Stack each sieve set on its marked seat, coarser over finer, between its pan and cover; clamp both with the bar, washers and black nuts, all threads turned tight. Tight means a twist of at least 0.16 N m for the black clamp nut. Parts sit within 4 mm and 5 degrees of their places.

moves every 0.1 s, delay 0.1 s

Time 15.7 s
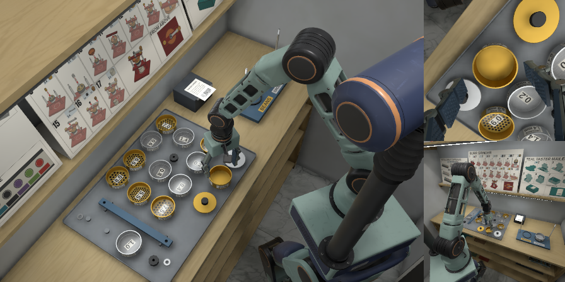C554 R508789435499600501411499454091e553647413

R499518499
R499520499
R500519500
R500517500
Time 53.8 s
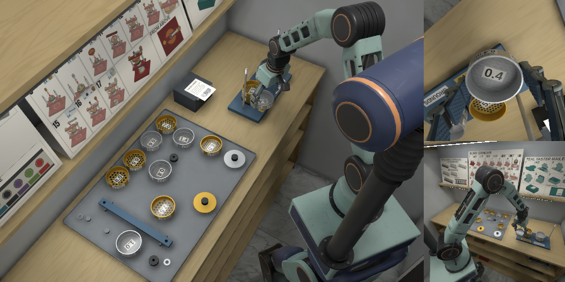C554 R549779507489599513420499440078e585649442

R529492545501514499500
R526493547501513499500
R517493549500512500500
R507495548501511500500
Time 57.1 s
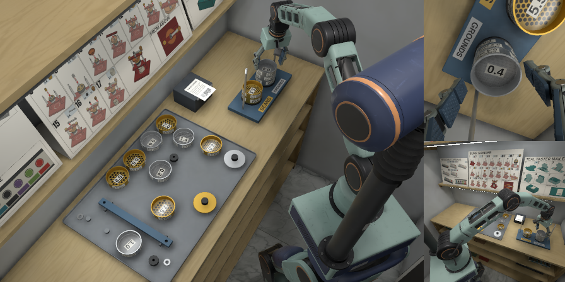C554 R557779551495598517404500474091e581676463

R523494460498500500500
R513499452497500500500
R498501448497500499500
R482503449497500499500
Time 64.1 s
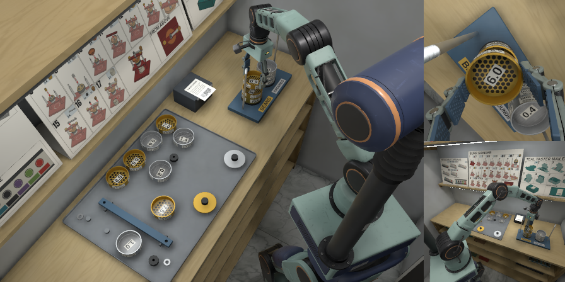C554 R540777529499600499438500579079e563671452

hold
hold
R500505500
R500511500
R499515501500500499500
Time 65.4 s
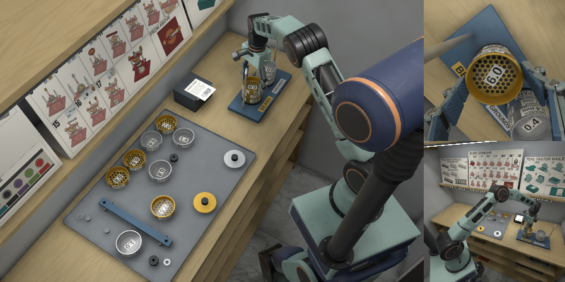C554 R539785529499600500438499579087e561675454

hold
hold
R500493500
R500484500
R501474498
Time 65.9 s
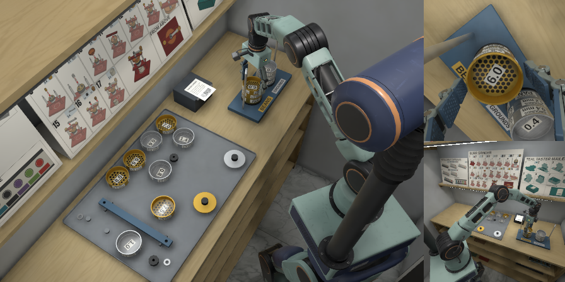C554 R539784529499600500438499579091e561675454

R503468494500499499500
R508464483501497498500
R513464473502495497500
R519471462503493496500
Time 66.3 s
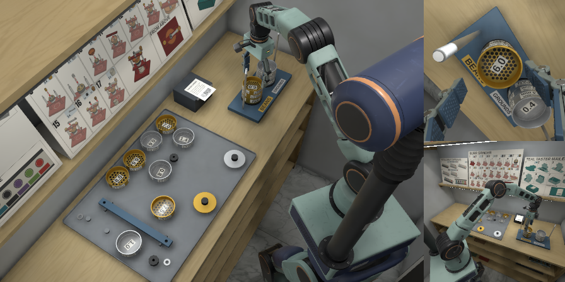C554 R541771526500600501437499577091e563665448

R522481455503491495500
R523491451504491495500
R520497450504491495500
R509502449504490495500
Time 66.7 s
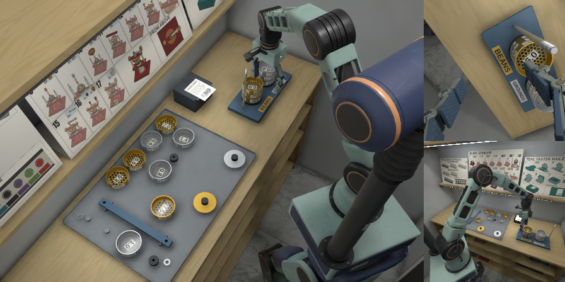C554 R550763507506599508428499569091e567647430

R494507451505489494500
R475511458506489494500
R461513468506489495500
R453514478506489495500
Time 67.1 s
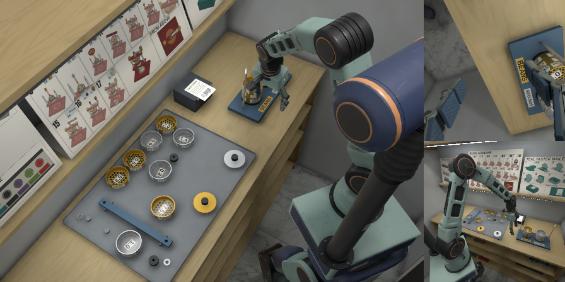C554 R548765487511598518418498557091e568639414

R449514484506488495500
R447513489507488496500
R447513491508488497500
R447513494508488498500
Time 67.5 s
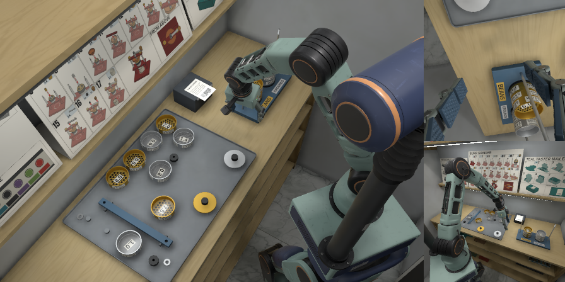C554 R527771479513594530409500541091e554644407

R446513496508488498500
R446513497508488498500
R446513498508488498500
R446513498508488499500
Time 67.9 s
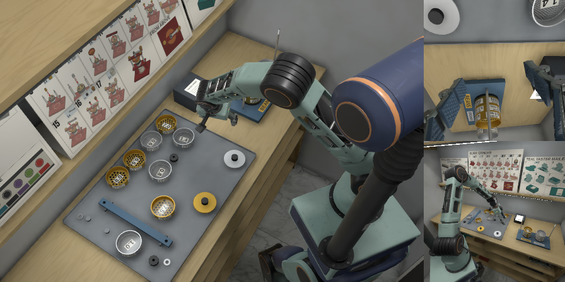C554 R504777476511589543403500525091e539654399

R446513499508489500500
R446513498507489500500
R446514498507490500500
R446514498507490501500
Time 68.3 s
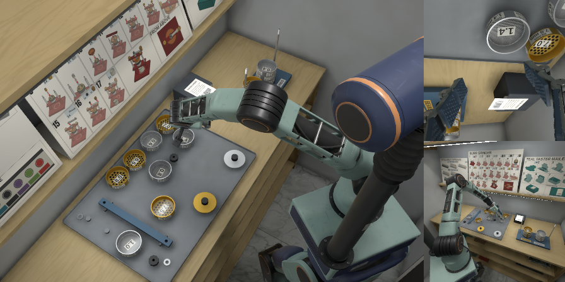C554 R480782475504584554400500508091e527667393

R448514498506491501500e482533497
R453513498505492501500
R459513499504494501500
R466512499503495501500
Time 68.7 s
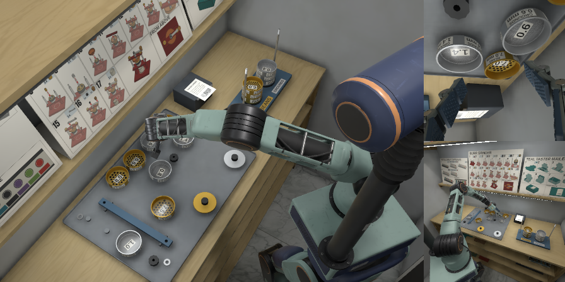C554 R458789474497579562400500496091e519682392

R473511500502497501500
R481509500501498501500
R488508500
R495505500
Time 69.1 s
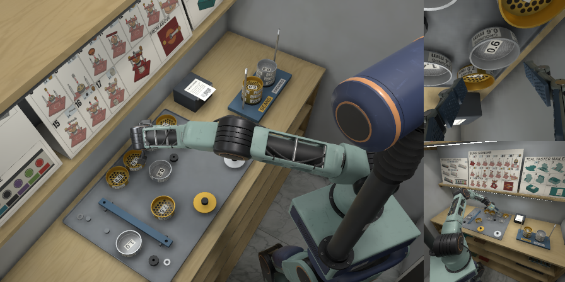C554 R445793473494577564400499491091e515693393

hold
hold
hold
R500506500
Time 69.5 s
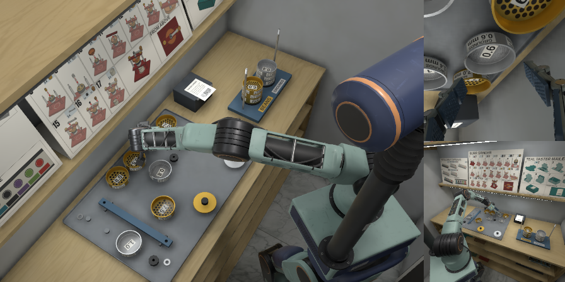C554 R444795473493577564400499491091e515695393

R500512499
R500517498
R500517499
R501514499
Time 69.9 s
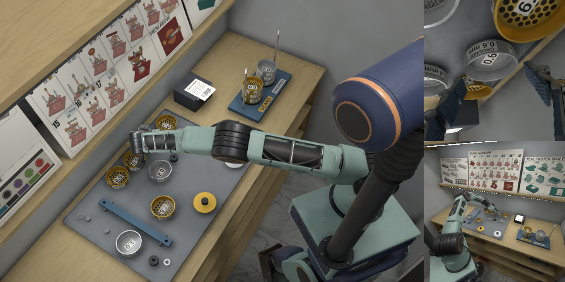C554 R444799473493577564400499491091e514698393

R500510500
R499506500499500500500
R500503500
hold
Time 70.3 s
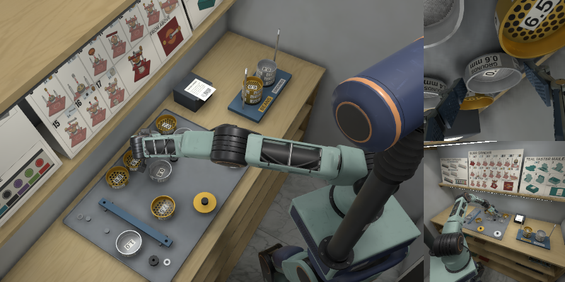C554 R444804472493577564400499491091e513702394

R500500499500500500481
R500500500
hold
hold
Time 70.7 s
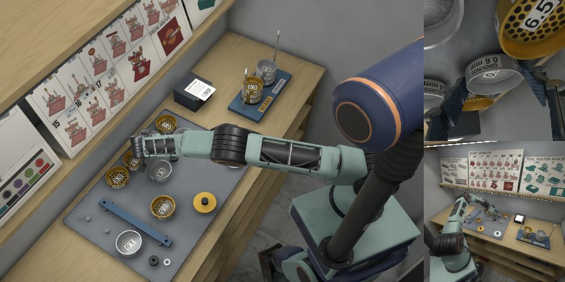C554 R444804472493577563400499491079e513702394

hold
R500500500500500500493
R500500500500500500504
hold
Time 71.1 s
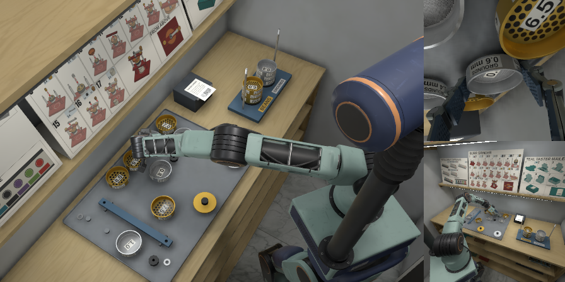C554 R444804472493577563400499491078e513702394

hold
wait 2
R500493500
R501484500
R505475501
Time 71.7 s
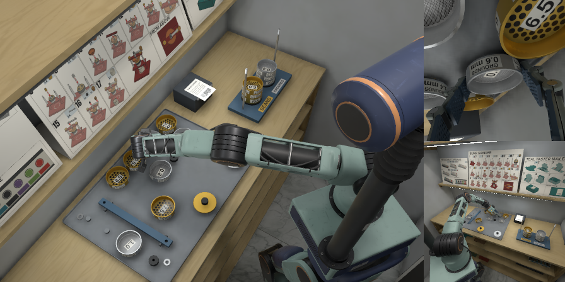C554 R444803472493577563400499491078e513701394

R512469503500501500500
R523466505500503500500
R534466507500505499500
R543469509500506499500
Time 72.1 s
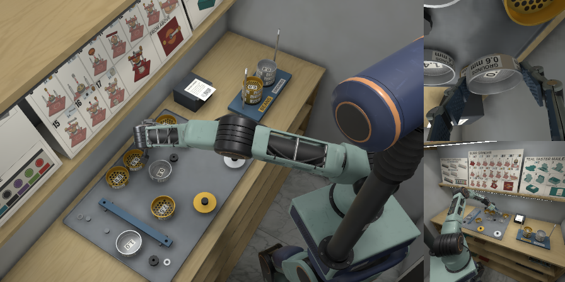C554 R449791474494577563400498492078e516689392

R548473510500507500500
R551478511500507500500
R551480511500508499500
R552482511500508499500
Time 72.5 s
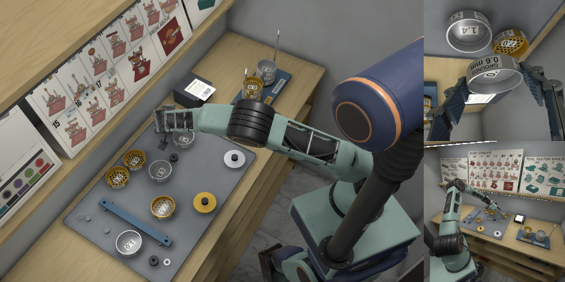C554 R470779478499577564400498501078e524672389

R552484511500508499500
R554485511500509499500e517478502
R553486511500509499500
R554487511500509499500
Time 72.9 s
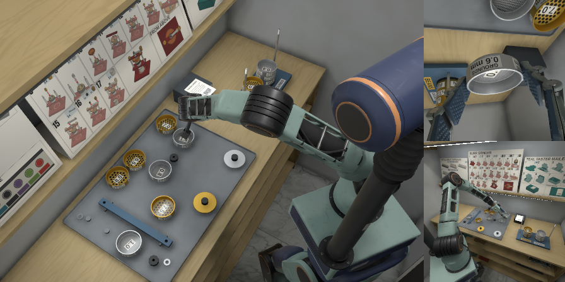C554 R492772483507577563401499513078e531661388

R553488511500509499500
R554489512500510499500
R554489512500510500500
R554489513500510500500
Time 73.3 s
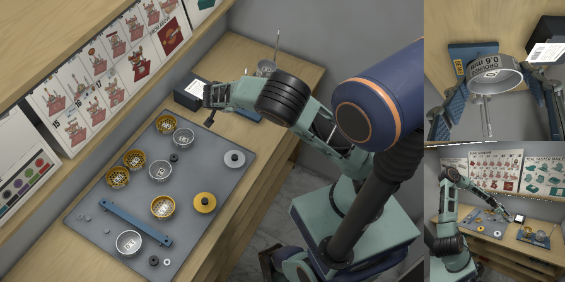C554 R516767488516577561403499526078e538654390

R554488514500510499500
R553489517500509499500
R550489519500509500500
R550489521500509499500
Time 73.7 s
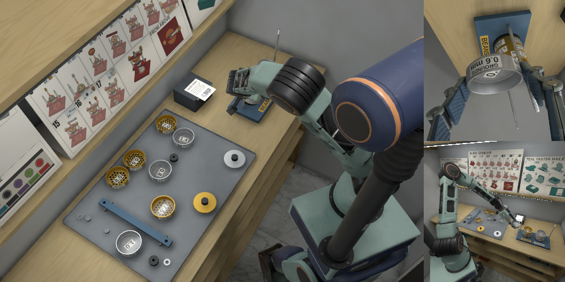C554 R539762495524578558408499539078e544649394

R549489524500509499500
R545489530500509500500
R539489537500509500500
R525492544500508499500e506507537
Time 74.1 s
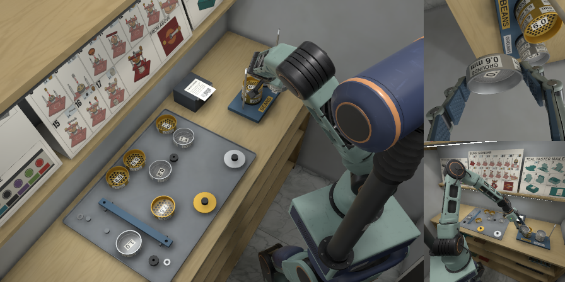C554 R560757506532578554414500551078e550646403

R510494550501507499500
R495498552501507500500
R483502551501507500500
R477508549501506500500
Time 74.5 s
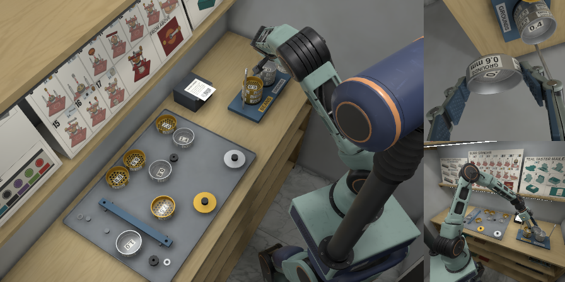C554 R566755527539578549421500562078e550652421

R477514545501505500500
R481521538501504501500
R485526529501503501500
R490527518502502500500
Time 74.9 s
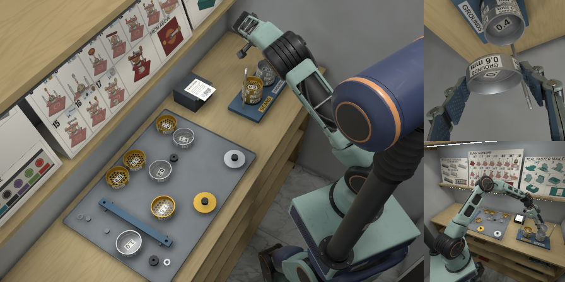C554 R557761546544578545428501569078e546670438

R494525510
R497519504
R499514501
R500507500
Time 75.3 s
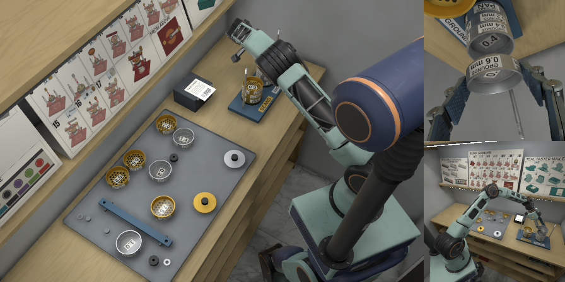C554 R554771552545577545429500570078e543681444

hold
hold
R499504500
R498510501
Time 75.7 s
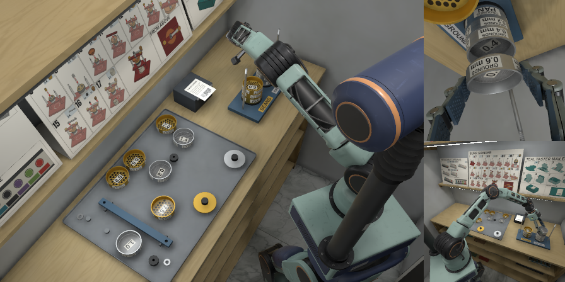C554 R554773552545577545429500570078e543682444

R498513501501500500500
R499513501
R500510500
R500507500
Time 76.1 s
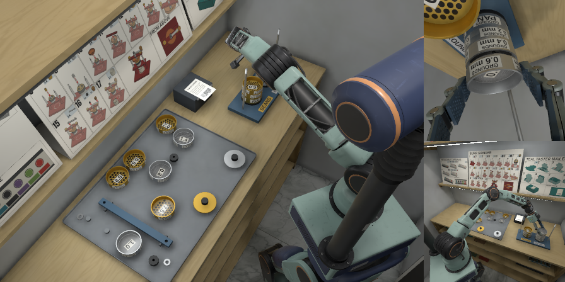C554 R554779552545577546429499570078e542685445

R500504500
R500502500500500500512
hold
hold
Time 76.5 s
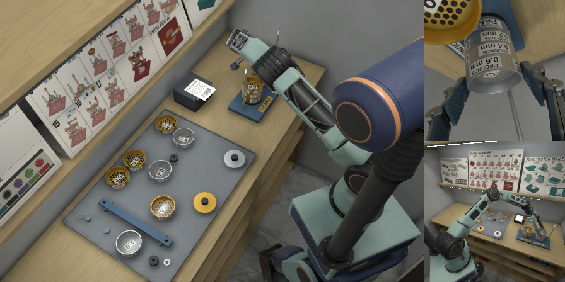C554 R554781552545577546429499570085e542686445

hold
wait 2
R500493500
R500484500
R500473500
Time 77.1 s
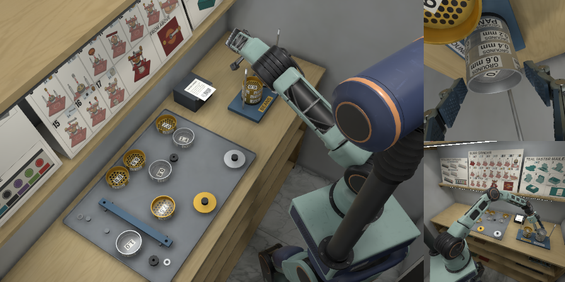C554 R554780552545577546429499570090e542686445

R500466500500499500500
R499458499500495500500
R499451498499490500500
R498446496499486500500
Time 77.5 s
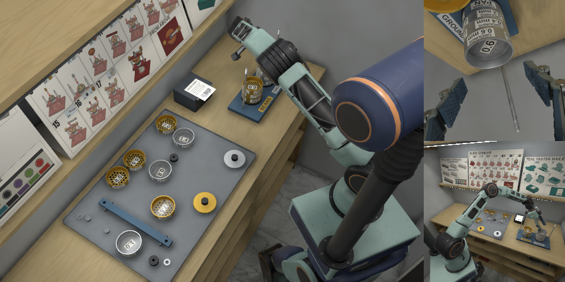C554 R553765552543577548427499568090e544676442

R497446494498485501500
R493448490497483502500
R489452485496482502500
R482468475496482502500
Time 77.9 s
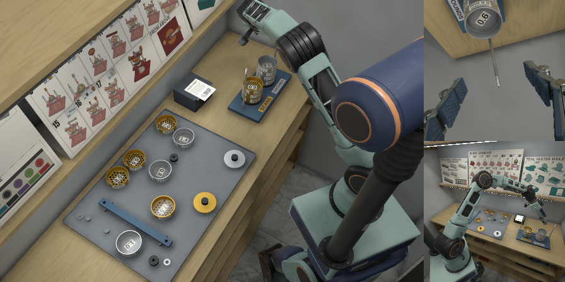C554 R552742549530579554413499549090e554657433

R474486467495482502500
R469501466494482501500
R467508469494482501500
R467512472493483501500
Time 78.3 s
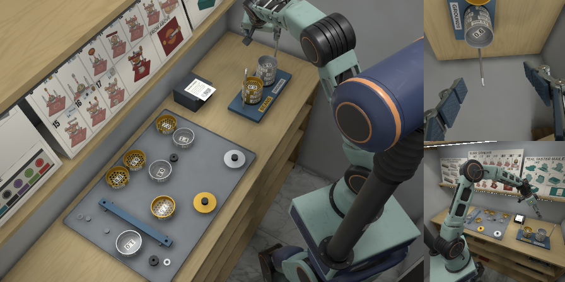C554 R542733536512583555403499523090e564644423

R467512473493483501500
R467512474494482501500
R467512475494481500500
R468512475494481500500
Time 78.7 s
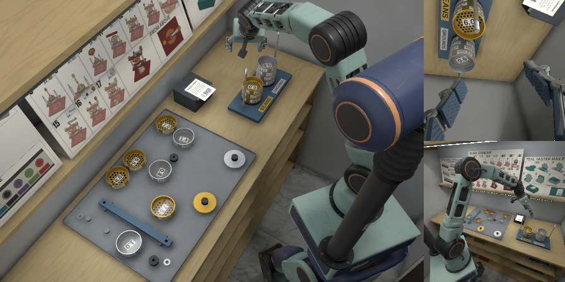C554 R527738524497587549400499496090e568642421

R468512476495482500500
R467512475496482500500
R467512476497481499500
R467513476498481500500
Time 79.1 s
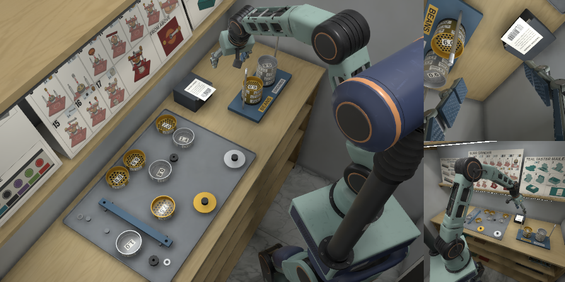C554 R513743513486590540405499468090e569642422

R467513476499481500500
R467513476500481501500
R466513476501481502500
R467512476502481503500
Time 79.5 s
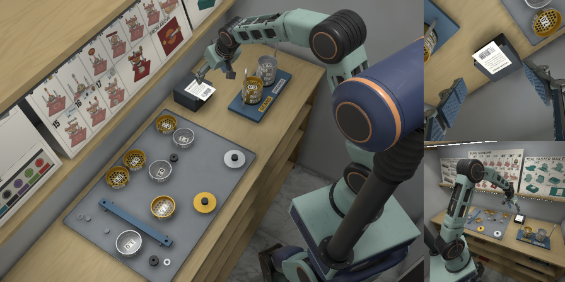C554 R498749503476591534418500442090e568643424

R467512476503481503500
R467513477503481503500
R466514477503482504500
R467514477503482505500
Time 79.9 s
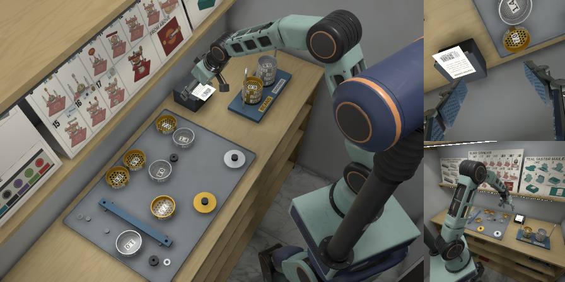C554 R484755492463588529438500421090e567645426

R466514475503481506500
R466515475502482506500
R466516475502482506500
R464518475501481506500
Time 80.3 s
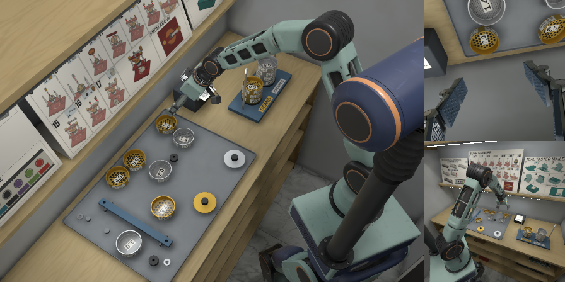C554 R469761481450584521462500408090e566650433

R463519474501481506500
R462521473501482506500
R461524471500482506500
R462527473500482504500
